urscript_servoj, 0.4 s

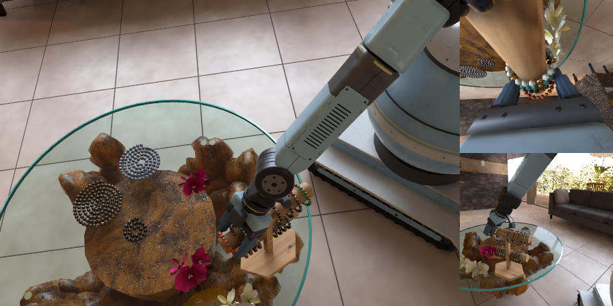R joints -110 68 -29 81 81 9 -45, 171 876 247, 17 55 -82, -96 29 0, 67. Camera -110 1089 1127, 42 -38 -83, -77 -63 -10
servoj([-1.9193, 1.1942, -0.5138, 1.4172, 1.4118, 0.1603, -0.7867])
rq_move(72)

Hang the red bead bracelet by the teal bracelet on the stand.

servoj([-1.9143, 1.1923, -0.5060, 1.4190, 1.4165, 0.1549, -0.7973])
rq_move(0)
